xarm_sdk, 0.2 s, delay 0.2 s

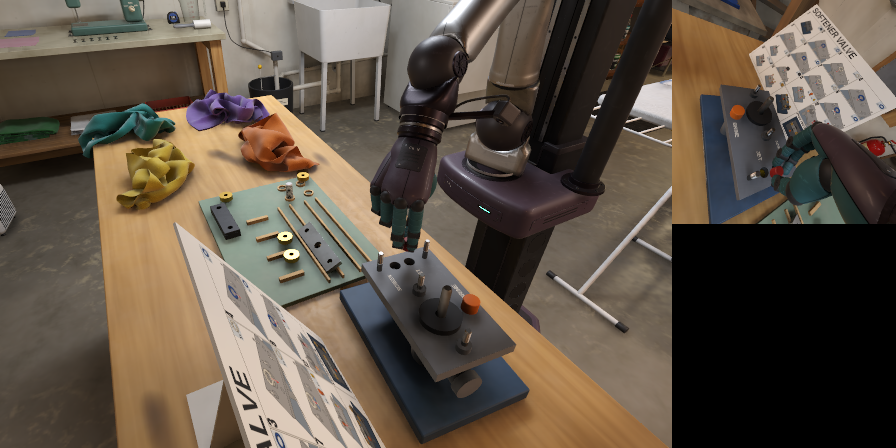R 487 232 133, 0 -1 -100, 76 64 0, 6, tips 15 34 125, 24 57 126, 6 54 125, -10 42 58, -21 41 52. Base. Camera 793 585 492, -38 -71 -59, -89 46 1
arm.set_servo_cartesian([487.5, 232.5, 133.2, -179.9, 0.4, 130.1])
arm.set_gripper_position(55)
arm.move_thumb(14.8, 34.3, 124.7)
arm.move_index(24.2, 56.6, 125.7)
arm.move_middle(6.4, 54.4, 125.5)
arm.move_ring(-10.2, 42.0, 57.5)
arm.move_little(-21.3, 41.3, 51.9)
base.move(0.0, 0.0, 0.0)

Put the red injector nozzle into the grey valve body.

arm.set_servo_cartesian([483.9, 241.2, 119.8, -179.9, 0.2, 130.1])
arm.set_gripper_position(0)
arm.move_thumb(17.3, 43.4, 122.0)
arm.move_index(22.8, 49.9, 123.9)
arm.move_middle(6.3, 52.5, 124.5)
arm.move_ring(-10.1, 42.3, 57.7)
arm.move_little(-21.3, 41.3, 52.2)
base.move(0.0, -0.2, 0.0)
